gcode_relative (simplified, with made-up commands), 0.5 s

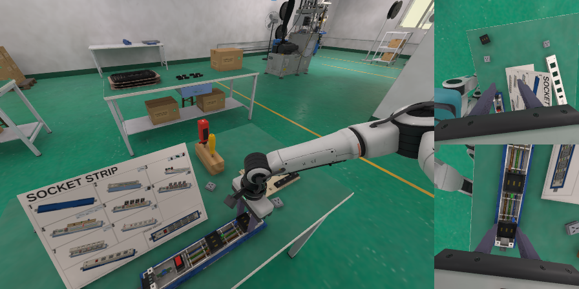R 397 -181 847, 0 0 -100, 96 27 0, 50. L 350 340 1108, 0 0 -100, 96 27 0, 61. Base. Camera 154 -21 1391, 77 -19 -61, -24 -97 0

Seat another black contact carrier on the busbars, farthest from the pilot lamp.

T1 G91 G1 X0.6 Y-0.1 Z-6.3 A0.0 B0.0 C0.0 S40.5
